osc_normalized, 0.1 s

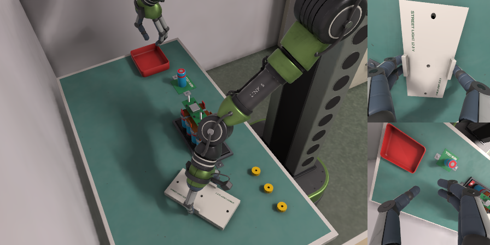R 363 -285 904, 0 0 -100, -58 82 0, 35, tips 0 -26 145, 12 26 146, -12 26 146. L 448 230 726, 0 0 -100, 87 49 0, 90, tips 0 53 145, 12 -54 147, -12 -54 147. Base. Camera 635 618 1557, -24 -60 -76, -90 43 -6

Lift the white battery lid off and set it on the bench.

[0.000, 0.000, 0.000, 0.000, 0.000, 0.000, 0.44, 0.000, 0.000, 0.000, 0.000, 0.000, 0.000, 0.000, 0.000, 0.000, 0.000, 0.000, 0.000, 0.000, 0.000, 0.000, -0.20, 0.000, 0.000, 0.000, 0.000, 0.000, 0.000, 0.000, 0.000, 0.000, 0.000, 0.000, 0.000]
